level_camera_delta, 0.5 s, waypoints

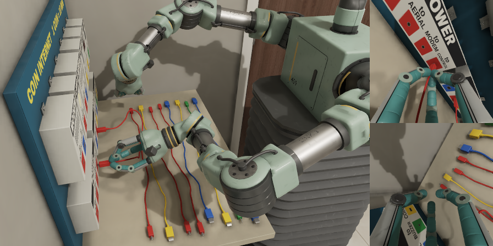R -202 529 948, -16 71 69, 16 71 -69, 21, tips 0 -19 147, 16 9 146, -16 9 146. L -191 556 601, -92 32 -22, -31 -95 -7, 0, tips 0 6 144, 9 -4 146, -8 -3 146. Base. Camera 1504, 0 58 81, 100 0 0

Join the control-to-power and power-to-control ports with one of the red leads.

R499501500500500500501t500500500i500500500m500500500 L485498493500500500501t500494497i487506493m514507493
